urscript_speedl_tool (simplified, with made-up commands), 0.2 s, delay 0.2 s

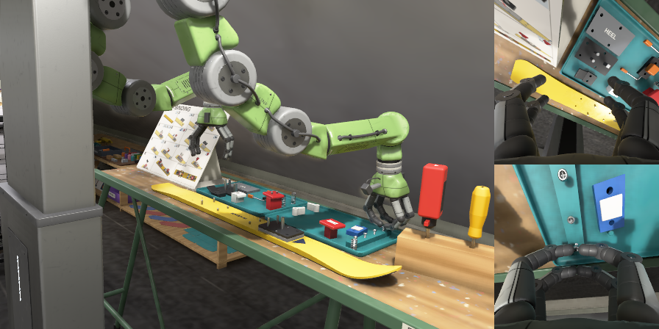R 377 367 1055, 12 99 7, -55 0 83, 5, tips 18 -11 131, 18 10 130, -18 6 131, -18 -7 131. L -107 253 1390, 0 100 0, 94 0 -33, 94, tips 18 55 147, 18 -55 147, -18 -55 147, -18 55 147. Base. Camera 1249, 1 20 98, 100 -4 0

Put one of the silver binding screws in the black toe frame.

right: speedl(in_tool([-0.006, 0.001, -0.034, 0.00, 0.00, 0.00]), a=5)
right: rq_move(254)
right: set_thumb([0.000, 0.000, 0.000])
right: set_index([0.000, 0.000, 0.000])
right: set_middle([0.000, 0.000, 0.000])
right: set_ring([0.000, 0.000, 0.000])
left: speedl(in_tool([0.000, 0.000, 0.000, 0.00, 0.00, 0.00]), a=5)
left: rq_move(64)
left: set_thumb([0.000, 0.000, 0.000])
left: set_index([0.000, 0.000, 0.000])
left: set_middle([0.000, 0.000, 0.000])
left: set_ring([0.000, 0.000, 0.000])
set_base([0.000, 0.000, 0.00])
